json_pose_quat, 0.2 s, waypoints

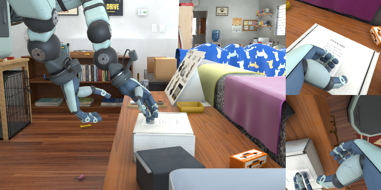R 426 -105 852, 82 46 -34, -40 3 -92, 50, tips 13 8 104, 17 71 105, 3 71 105, -11 71 103. L 551 -34 816, 33 -62 -71, -59 -72 35, 30, tips 13 -18 104, 18 -60 105, 4 -60 105, -13 -62 102. Base. Camera 522 -810 1018, 1 98 -19, 100 -1 0
{"right": {"position": [0.426, -0.105, 0.852], "rotation": [0.525, -0.656, 0.489, -0.233], "gripper": 0.050, "thumb": [0.013, 0.008, 0.104], "index": [0.017, 0.071, 0.105], "middle": [0.003, 0.071, 0.105], "ring": [-0.011, 0.071, 0.103]}, "left": {"position": [0.551, -0.034, 0.816], "rotation": [0.273, 0.890, -0.252, 0.264], "gripper": 0.030, "thumb": [0.013, -0.018, 0.104], "index": [0.018, -0.060, 0.105], "middle": [0.004, -0.060, 0.105], "ring": [-0.013, -0.062, 0.102]}, "base": [0.000, 0.000, 0.000]}

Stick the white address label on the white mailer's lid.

{"right": {"position": [0.426, -0.105, 0.851]}, "left": {"position": [0.550, -0.038, 0.805], "gripper": 0.029, "index": [0.018, -0.061, 0.105], "ring": [-0.010, -0.061, 0.103]}}
